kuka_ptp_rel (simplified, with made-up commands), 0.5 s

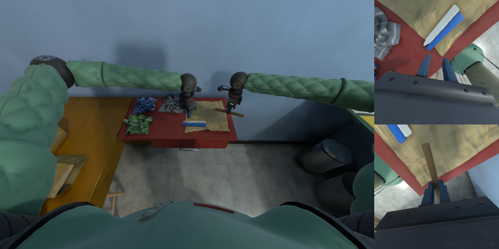R joints 82 56 -97 115 80 -80 -8, 682 -260 872, -1 0 -100, 94 -35 0, 13. L joints 86 30 -101 114 82 -80 24, 643 -4 887, -1 0 -100, -87 -49 0, 30. Torso joints 682. Base. Head 0 52. Camera 139 -3 1434, 61 0 -79, 0 -100 0

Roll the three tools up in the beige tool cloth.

R: GRIP(8.2)
L: PTP_REL {A1 -1.32, A2 -2.25, A3 -1.20, A4 -2.73, A5 -1.72, A6 1.32, A7 -10.15}
L: GRIP(48.1)
